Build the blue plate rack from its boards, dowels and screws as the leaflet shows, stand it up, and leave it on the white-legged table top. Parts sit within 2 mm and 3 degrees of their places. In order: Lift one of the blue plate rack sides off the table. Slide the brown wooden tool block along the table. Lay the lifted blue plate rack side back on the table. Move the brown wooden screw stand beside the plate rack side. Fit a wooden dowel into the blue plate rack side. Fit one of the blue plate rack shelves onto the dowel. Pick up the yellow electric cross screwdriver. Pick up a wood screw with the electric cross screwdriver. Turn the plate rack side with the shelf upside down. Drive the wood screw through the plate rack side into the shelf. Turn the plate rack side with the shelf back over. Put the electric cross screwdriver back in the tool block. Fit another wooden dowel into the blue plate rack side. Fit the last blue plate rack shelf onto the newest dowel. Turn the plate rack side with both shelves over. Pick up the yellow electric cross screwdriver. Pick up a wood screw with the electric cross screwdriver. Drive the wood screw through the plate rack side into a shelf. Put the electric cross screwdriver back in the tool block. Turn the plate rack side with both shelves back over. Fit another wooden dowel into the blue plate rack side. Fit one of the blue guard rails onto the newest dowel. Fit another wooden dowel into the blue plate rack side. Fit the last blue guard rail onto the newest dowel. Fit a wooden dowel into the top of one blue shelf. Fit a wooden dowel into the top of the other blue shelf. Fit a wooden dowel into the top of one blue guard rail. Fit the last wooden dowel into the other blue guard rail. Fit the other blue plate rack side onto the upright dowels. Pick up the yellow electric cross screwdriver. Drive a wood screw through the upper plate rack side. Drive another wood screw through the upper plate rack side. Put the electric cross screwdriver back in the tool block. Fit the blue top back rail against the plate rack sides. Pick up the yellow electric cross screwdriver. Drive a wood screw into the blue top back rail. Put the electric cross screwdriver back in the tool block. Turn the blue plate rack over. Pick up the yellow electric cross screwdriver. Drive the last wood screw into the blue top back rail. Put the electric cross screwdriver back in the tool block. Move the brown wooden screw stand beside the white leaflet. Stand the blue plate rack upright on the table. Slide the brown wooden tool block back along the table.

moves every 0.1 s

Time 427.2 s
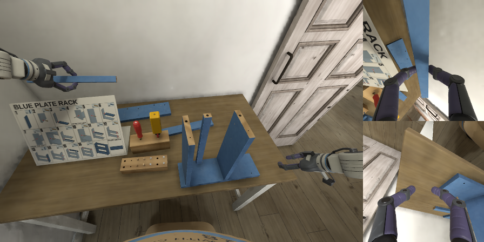C548 R614647323482586548413509451034t500474646i500525646e643553247 L393583381516565574498425566018t500516645i500481645e375543274

B486440475
B486438474
B485436474
B485438475
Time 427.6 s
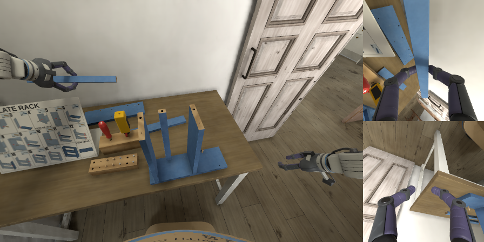C548 R613647323482586548413509451034t500474646i500525646e641553247 L393583381516565574498425566018t500516645i500481645e373543274

B485437474
B487441475
B487443476
B488447478
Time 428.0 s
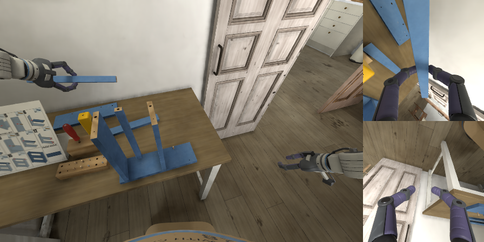C548 R613647323482586548413509451034t500474646i500525646e641553247 L393583381516565574498425566018t500516645i500481645e373543274

B489452480
B490457483
B491461485
B493467486
